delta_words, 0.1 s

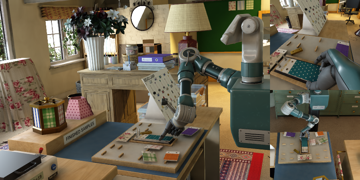R 102 540 1458, -58 78 24, 39 1 92, 36, tips 15 12 124, 15 82 125, 6 44 74, -10 41 65, -21 39 59. Camera 597, -1 21 98, 100 6 0

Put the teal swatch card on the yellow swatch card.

R left 3 up 6 away 2 close 1t500500500i500500500m500500499r500499501l500500500
